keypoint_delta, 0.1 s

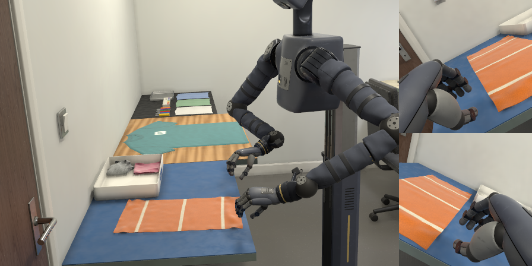R 113 670 1816, -42 83 -36, -87 -48 -10, 26, tips 15 27 125, 21 68 126, 4 67 125, -13 67 122, -27 70 109. L 119 670 1453, -44 85 30, 88 47 -6, 27, tips 15 -26 124, 21 -67 125, 4 -68 125, -13 -68 122, -28 -70 109. Base. Camera 748, -1 26 97, 100 6 0

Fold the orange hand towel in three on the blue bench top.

R458467498525510518528525518t500500500i500501500m499500500r500500500l500500500 L459468499526507490529521492t500500500i500499501m500500500r500500500l500500500
